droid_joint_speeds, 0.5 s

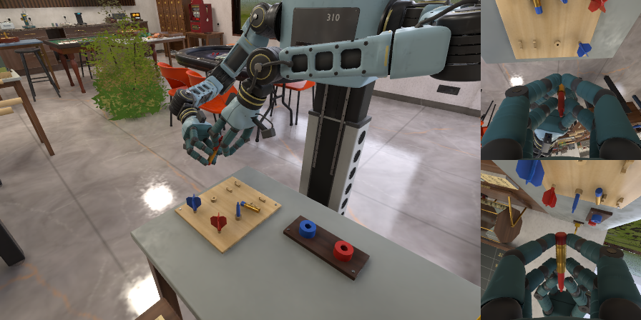R joints 16 38 -29 101 -83 51 8, 488 -60 146, 25 89 -37, -94 15 -29, 8, tips 19 -12 131, 19 12 130, -19 12 130, -19 -12 130. L joints 91 32 -100 105 83 -54 -102, 476 -17 187, 20 -42 -89, 98 8 18, 0, tips 19 7 130, 19 -6 130, -19 -11 132, -19 12 131. Torso joints 743. Base. Camera 828 403 487, -59 -61 -53, -71 70 -2

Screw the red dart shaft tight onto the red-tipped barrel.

[0.00, 0.00, 0.00, 0.00, 0.00, 0.00, 0.00, 1.00, 0.000, 0.003, -0.001, 0.000, 0.003, 0.003, 0.000, 0.000, 0.000, 0.000, -0.002, 0.003, 0.04, -0.07, -0.02, -0.12, 0.10, 0.02, -1.51, 1.00, 0.000, 0.000, 0.000, 0.000, 0.000, 0.000, 0.000, 0.000, 0.000, 0.000, 0.000, 0.000, 0.001, 0.000, 0.000, 0.000]
